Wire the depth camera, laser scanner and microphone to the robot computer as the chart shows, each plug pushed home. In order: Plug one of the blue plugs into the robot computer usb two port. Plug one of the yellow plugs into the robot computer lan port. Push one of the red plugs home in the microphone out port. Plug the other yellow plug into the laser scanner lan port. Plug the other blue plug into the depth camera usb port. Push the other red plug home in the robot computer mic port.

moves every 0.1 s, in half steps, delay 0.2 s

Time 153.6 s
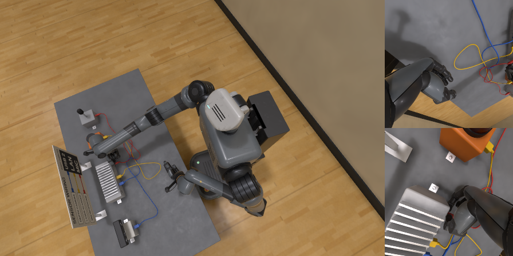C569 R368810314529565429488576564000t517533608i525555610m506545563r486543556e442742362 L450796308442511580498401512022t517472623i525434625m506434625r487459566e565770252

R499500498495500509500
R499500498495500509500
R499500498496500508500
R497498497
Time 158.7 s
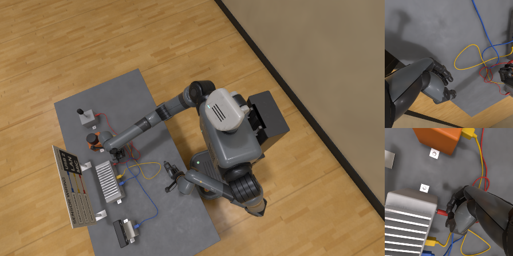C569 R373810315511563423496578563000t515541604i524548606m506544571r487540563e452754374 L450796308442511580498401512022t517472623i525434625m506434625r487459566e566769252

R498496501t505512495i499489493m500500497r500500497
R500502503t505513494i499488492m500500497
R498506501i499489492m500500497r500501498
R500510500t504510495i499492494m500501498
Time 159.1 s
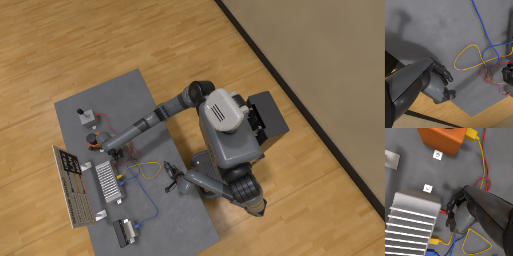C569 R371809314511562423496578562000t515541605i524547607m506544567r487540560e451753373 L450796308441511580498401512022t517472623i525434625m506434625r487459566e566769252

R502510499t504508497i500494496r500502499 L498500501
R503508495t504509496i499493495m500501500r500501500
R505504491t505512495i500491493
R505500493500500500500t505513494i499490492
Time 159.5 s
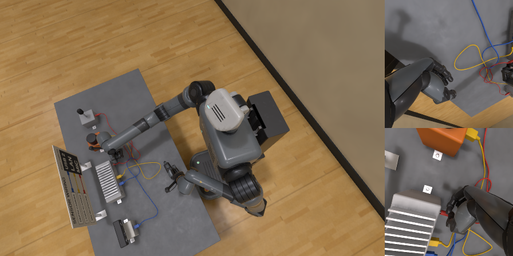C569 R371810315510563423496578562000t515542605i524547607m506544564r487542558e451753373 L450796308441511580498401512022t517472623i525434625m506434625r487459566e565769252

R503498495i499489492 L500500497
R502500496t505512494i499489493m500500499r500501499
Rt504510495i499491494
Rt504509496i499492495m500499500r500501500
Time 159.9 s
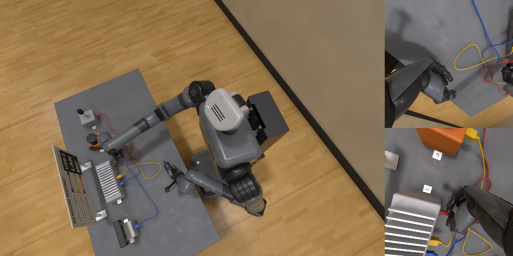C569 R371810314510563423496578562000t515543605i524548607m506545565r487542558e451754373 L450796308442511580498401512022t517472623i525434625m506434625r487459566e565769252

Rm500500501r500499501
hold
R502502499t504503498i500497497m500500503r500499502
R500502500t503494501i501508500m500499507r500499505
R500502500t502488502i501515502m500499508r500500506
R500502500t502488502i501514502m500500507r500500506
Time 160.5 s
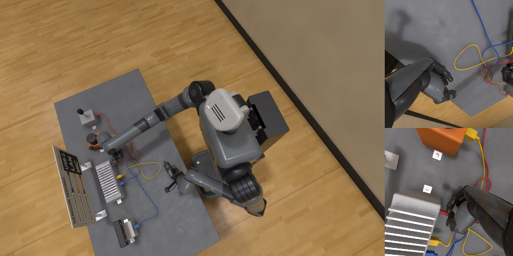C569 R371810315510563423496578562000t515542605i524549607m506544566r487542559e451754373 L450796308441511580498401512022t517472623i525434625m506434625r487459566e566769252

R505502503t501490502r500499505
R512502508t500495501
R515502509t500499500r500499501
R515502506
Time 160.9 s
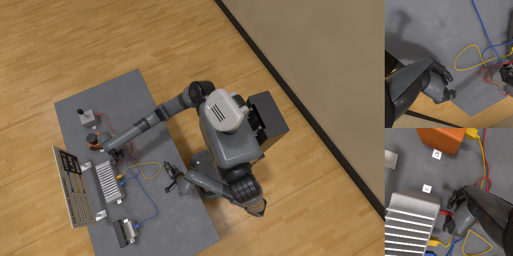C569 R372810315510563423496578562008t518529607i525563609m506544575r487541566e451754373 L450796308441511580498401512022t517472623i525434625m506434625r487459566e566769252

hold
L500500500
R500498500
hold
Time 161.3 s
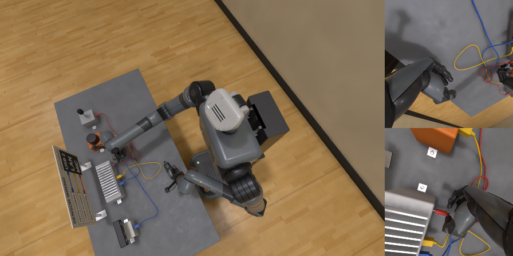C569 R374811316510563423496578562008t517529607i525564609m506544575r487540567e454756376 L450796308441511580498401512022t517472623i525434625m506434625r487459566e566769252

hold
Rt500502500i500497500
Rt500505500i500495500
hold
Ri500495500
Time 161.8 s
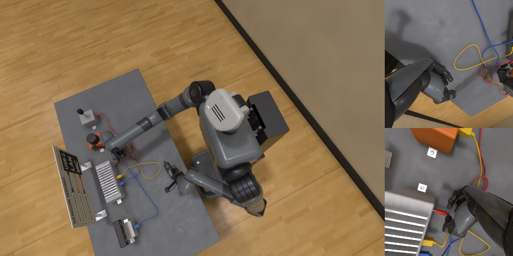C569 R374811316510562423496578562007t517530607i525562609m506544575r487540567e454756376 L450796308441511580498401512022t517472623i525434625m506434625r487459566e565769252

Ri500495500
Rt500502500i500495500
R500500497t500503500i500495500
Rt500503500i500495500
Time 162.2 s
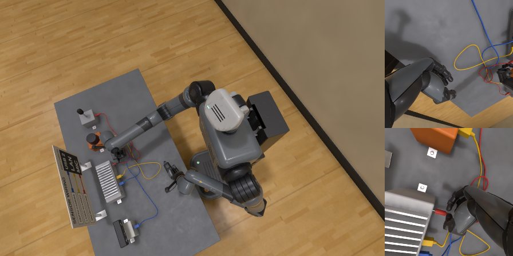C569 R374811316510562423496578562000t518534607i525556609m506544575r487540567e454756376 L450796308441511580498401512022t517472623i525434625m506434625r487459566e565769252

R500500500t500499500i500499500
R500500500t501503498i500497497m500500499r500500499
Ri500497497m500500498r500500498
R497498497t501505498i500496498m500500497r500500498
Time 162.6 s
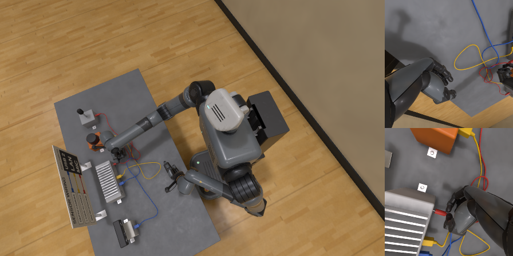C569 R374811316510562423496578562000t517535608i524553609m506544575r487540567e454756376 L450796308441511580498401512022t517472623i525434625m506434625r487459566e565769252

R493496495r500500498
R492494494t500502500
R491494492t501502499i500498499m500500499r500500499
R488496492t501503499i500497499m500500499r500501499
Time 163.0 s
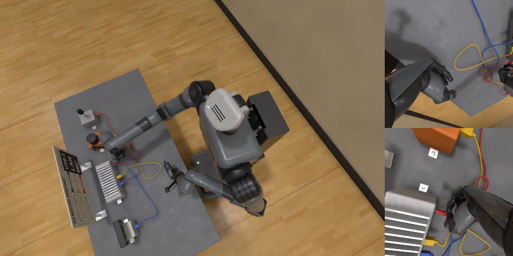C569 R374810316510563423496578562000t517539606i524550607m506544572r487540564e453756375 L450796308441511580498401512022t517472623i525434625m506434625r487459566e565769252

R487496490t502503499i500496499m500500498r500501498
R485496491t503504499
R486498493t504504499i500496499
R486500496t505505499i500495498m500500499r500500499
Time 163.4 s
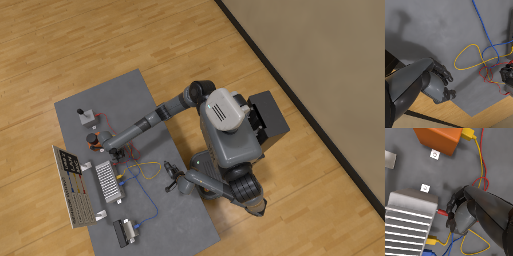C569 R373809315511563423496578563000t514540605i524548607m506544570r487541563e452754374 L450796308442511580498401512022t517472623i525434625m506434625r487459566e565769252

R487504497t506506498m500500499r500500499
R491508495t506507498i500495497
R494510492t506506498i500496498m500500499r500500499
R495510491
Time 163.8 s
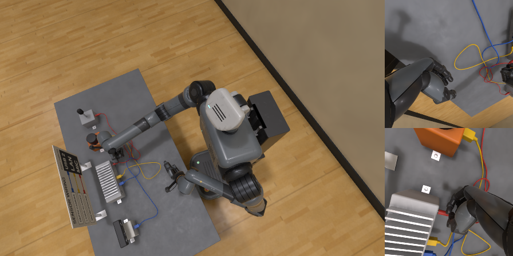C569 R372810315511563423496578562000t513542605i524547607m506544569r487541561e451754373 L450796308441511580498401512022t517472623i525434625m506434625r487459566e565769252

R496510488i500497499
R497506487
R497502487t506506498
R496500488i500496498
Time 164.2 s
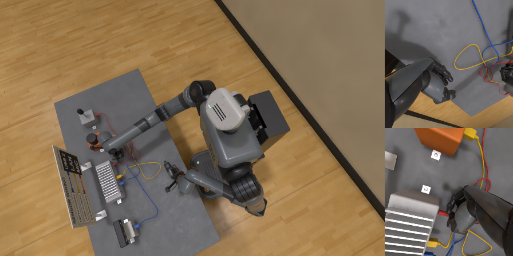C569 R372810315510563423496578563000t513542605i524546606m506544568r487541561e451754373 L451796308442511580498401512022t517472623i525434625m506434625r487459566e565769252

R495498491
hold
R494500492
hold
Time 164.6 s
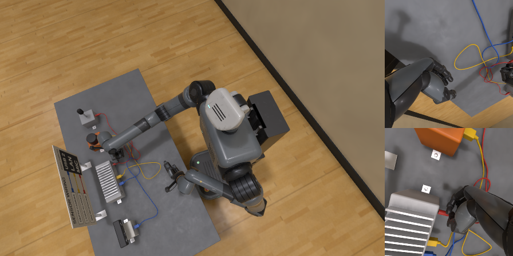C569 R372810315510563423496578563000t513543605i524547606m506544568r487541561e451754373 L450796308442511580498401512022t517472623i525434625m506434625r487459566e565769252

Rt506506498
R495502494
R497502497t505502499i500501500m500500501r500500501
R500504500t503493501i501510502m500500504r500499504
R500504503t503487503i501516503m500500506r500499505
R500502500t502486503i501515503m500500505r500499505
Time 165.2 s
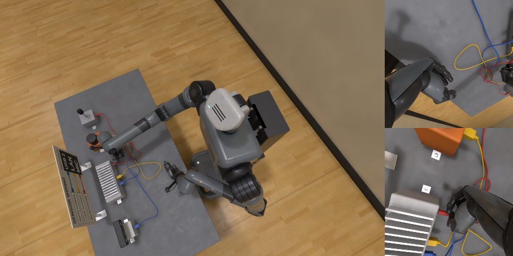C569 R372810315510563423496578562000t513543606i524548606m506544569r487541561e451754373 L450796308441511580498401512022t517472623i525434625m506434625r487459566e566769252

R507500499t504487503m500500503
R513500497t505489502i500503500
R510502500
Rt500501500
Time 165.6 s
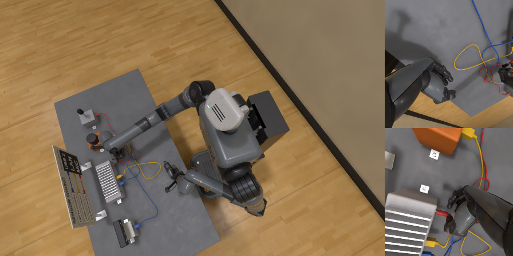C569 R373810316510562423495578562009t516529608i525564609m506544575r487540567e453755374 L450796308441511580498401512022t517472623i525434625m506434625r487459566e566769252

Rt499503500
hold
hold
hold
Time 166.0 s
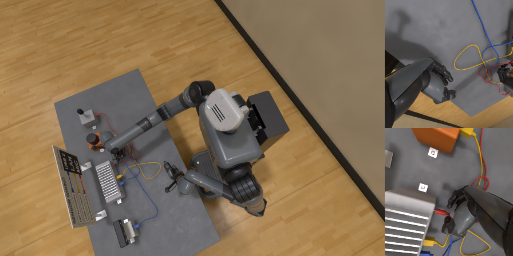C569 R374811316510562423496578562010t518528608i526564609m506544575r487540567e454756375 L450796308441511580498401512022t517472623i525434625m506434625r487459566e566769252

Rt500504500i500495500
hold
Ri500495500
Rt500502500i500495500
Ri500495500
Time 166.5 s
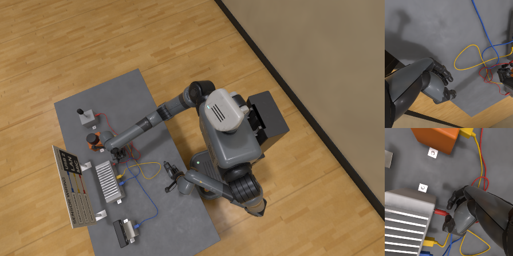C569 R374811316510562423496578562004t518531608i525560609m506544575r487540567e454756375 L450796308441511580498401512022t517472623i525434625m506434625r487459566e566769252

Rt500503500i500495500
R502500499t500504500i500495500
Rt500505500i500496500
Rt500500499i500499499
